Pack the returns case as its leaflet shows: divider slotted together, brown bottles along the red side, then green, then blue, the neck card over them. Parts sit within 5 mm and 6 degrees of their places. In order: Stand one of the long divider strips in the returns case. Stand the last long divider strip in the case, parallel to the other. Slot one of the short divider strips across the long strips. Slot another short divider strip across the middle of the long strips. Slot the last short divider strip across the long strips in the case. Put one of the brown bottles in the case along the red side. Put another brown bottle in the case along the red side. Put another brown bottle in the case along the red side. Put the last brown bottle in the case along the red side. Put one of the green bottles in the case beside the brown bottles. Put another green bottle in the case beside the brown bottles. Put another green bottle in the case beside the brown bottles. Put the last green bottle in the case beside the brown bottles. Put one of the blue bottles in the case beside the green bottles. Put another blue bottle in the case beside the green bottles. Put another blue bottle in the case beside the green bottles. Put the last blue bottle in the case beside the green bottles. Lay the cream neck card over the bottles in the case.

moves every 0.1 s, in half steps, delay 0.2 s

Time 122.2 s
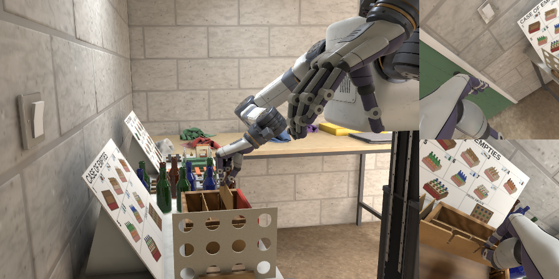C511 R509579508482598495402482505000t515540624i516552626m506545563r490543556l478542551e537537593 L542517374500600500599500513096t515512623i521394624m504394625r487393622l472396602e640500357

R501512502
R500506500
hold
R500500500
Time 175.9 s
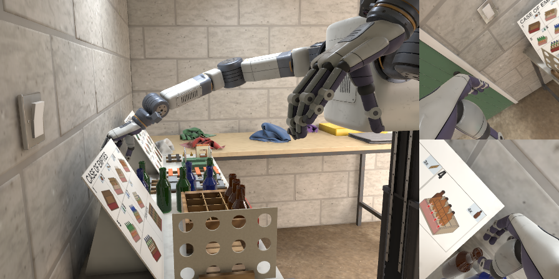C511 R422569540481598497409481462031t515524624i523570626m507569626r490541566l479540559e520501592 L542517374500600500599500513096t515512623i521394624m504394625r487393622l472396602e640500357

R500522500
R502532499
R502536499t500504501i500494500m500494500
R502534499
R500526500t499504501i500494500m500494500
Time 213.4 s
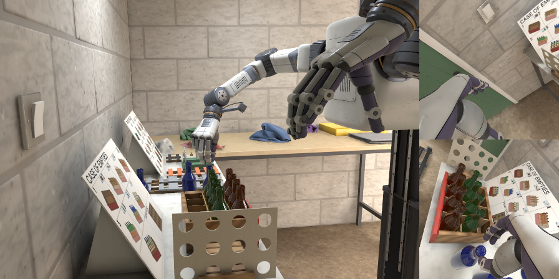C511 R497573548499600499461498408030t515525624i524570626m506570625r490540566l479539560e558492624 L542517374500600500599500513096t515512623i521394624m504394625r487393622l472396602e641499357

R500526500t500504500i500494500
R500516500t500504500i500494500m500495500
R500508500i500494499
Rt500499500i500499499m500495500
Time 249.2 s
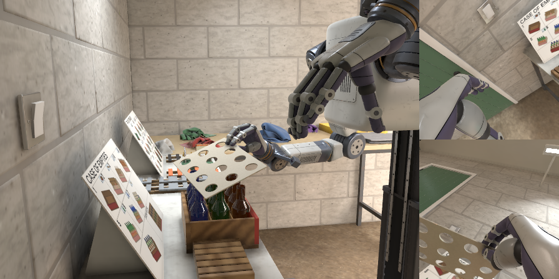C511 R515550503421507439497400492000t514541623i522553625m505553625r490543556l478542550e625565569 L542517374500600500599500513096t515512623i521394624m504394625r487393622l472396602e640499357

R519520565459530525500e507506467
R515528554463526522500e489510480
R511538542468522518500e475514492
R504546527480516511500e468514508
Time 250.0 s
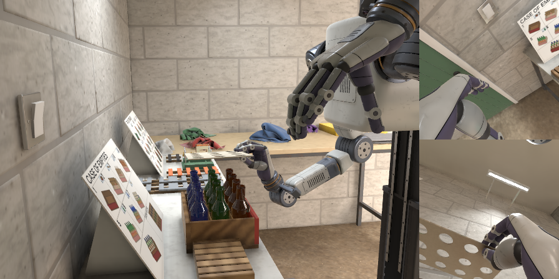C511 R520561521410472466521405524000t514541623i522553625m505553625r490543556l478542550e623567565 L542517374500600500599500513096t515512623i521394624m504394625r487393622l472396602e640499357

hold
hold
R498510501508500501500
R498518501517498502500
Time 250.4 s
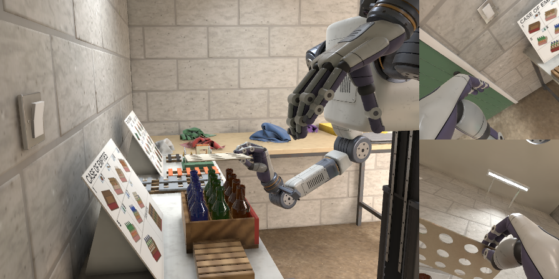C511 R520561521410472466521405524000t514541623i522553625m505553625r490543556l478542550e623567565 L542517374500600500599500513096t515512623i521394624m504394625r487393622l472396602e640499357

R498524501522498502500
R500522500522500502500
R500514500514500502500
hold
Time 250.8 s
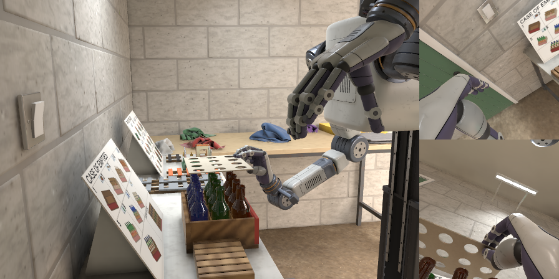C511 R520565521411475462522403513000t514541623i522553625m505553625r490543556l478542550e621567568 L542517374500600500599500513096t515512623i521394624m504394625r487393622l472396602e640499357

hold
hold
R500516497
R500532497
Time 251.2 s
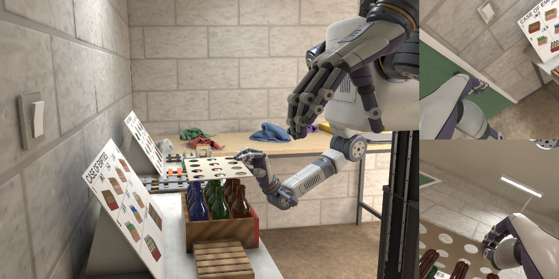C511 R520566521411476461522403508000t514541623i522553625m505553625r490543556l478542550e621566570 L542517374500600500599500513096t515512623i521394624m504394625r487393622l472396602e640499357

R499536498
R500532500
R500528500t502523489
R500524500
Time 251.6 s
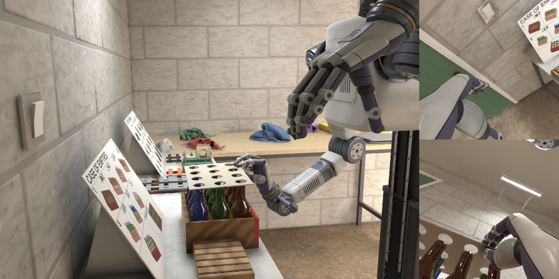C511 R520573520411476461522403509000t514541623i522553625m505553625r490543556l478542550e618568568 L542517374500600500599500513096t515512623i521394624m504394625r487393622l472396602e640499357

R500514500
hold
hold
R500510500
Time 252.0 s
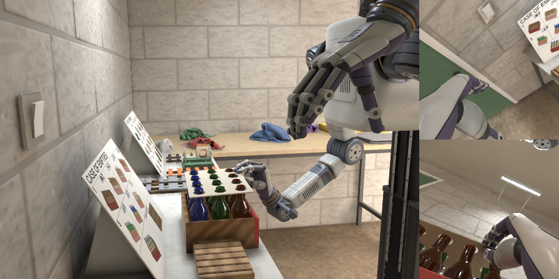C511 R520576520411476461522403509000t514541623i522553625m505553625r490543556l478542550e617569567 L542517374500600500599500513096t515512623i521394624m504394625r487393622l472396602e640499357

R500522500
R500532500
R500532500
R500526500
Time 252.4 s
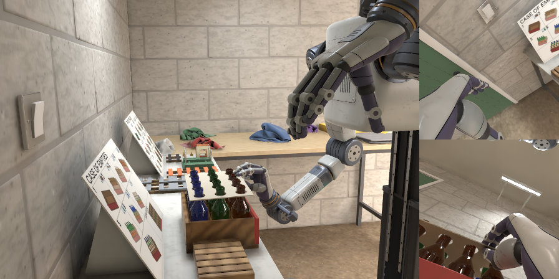C511 R520580520411476461522403509000t514541623i522553625m505553625r490543556l478542550e615569566 L542517374500600500599500513096t515512623i521394624m504394625r487393622l472396602e640499357

R500516500t501517493i499489496m500490495
R500508500t500506498i500496499m500496499
R500504500t500499500i500501500m500501500
Rt500497500i499503500m500503500
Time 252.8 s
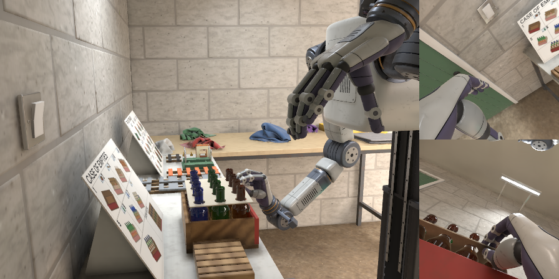C511 R520584520411476461522403509000t514541623i524554625m505554625r490543556l478542550e613570565 L542517374500600500599500513096t515512623i521394624m504394625r487393622l472396602e640499357

Rt500497500i499504500m500504500
Rm500503500
Ri500502500r500499501l500499501
Rt501498500r500499502
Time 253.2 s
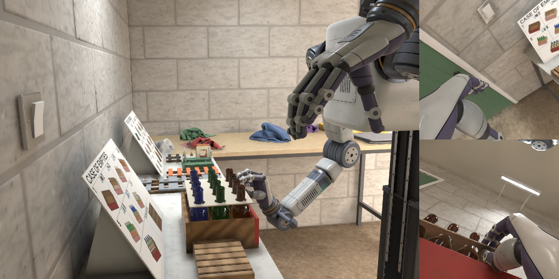C511 R520584520411476461522403509005t514537623i522557625m505558625r490543556l478542550e613570565 L542517374500600500599500513096t515512623i521394624m504394625r487393622l472396602e640499357

hold
Ri500501500r500500502l501500501
Rt500497501l501500501
Rl500500501
Rr500499501l500500502
hold
R506502501
R517502505
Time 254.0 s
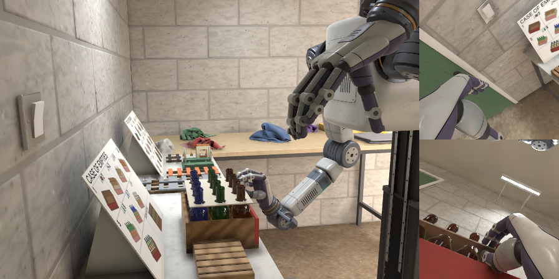C511 R520584520411476461522403509008t514536624i522559625m505558625r490542559l478541553e613570565 L542517374500600500599500513096t515512623i521394624m504394625r487393622l472396602e640499357

R529500507
R537496508i501500500m501501500r500500502l500500501
R547486511t501488500i501512500m501513500r500500503l500500502
R560474514t501476500i501522500m501520500r500500503
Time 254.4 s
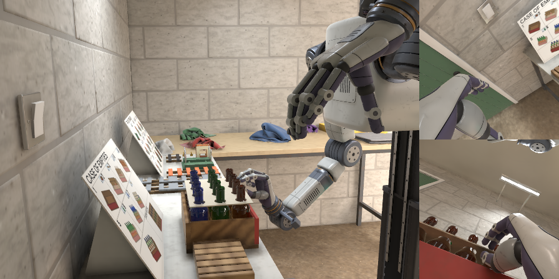C511 R524584521411476461522403509009t514535624i522559625m505558625r490541560l478541554e617569566 L542518374500600500599500513096t515512623i521394624m504394625r487393622l472396602e640500357

R562454514t501467500i500532500m501532500l500500502
R553434511t500466499i500535499m500536500r500500502
R539428507t500476499r500500502l500500502
R527442504i500512498m500514499r500500502
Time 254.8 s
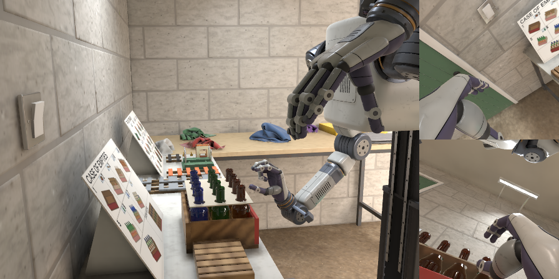C511 R536577524411476461522403508064t515507625i524587626m506586626r490541563l478541556e629562571 L542517374500600500599500513096t515512623i521394624m504394625r487393622l472396602e640499357

R515464503t500495499
Rr500499502l501498502
Rr500499501
hold
